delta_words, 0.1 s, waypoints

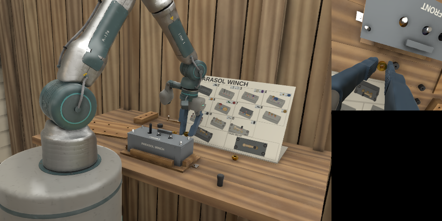R 85 387 1087, -8 99 6, -85 -10 52, 23. Base. Camera 465, 1 27 96, 100 -4 0

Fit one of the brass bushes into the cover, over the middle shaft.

R left 36 up 30 near 16 tipnear 1 close 5 B500500500
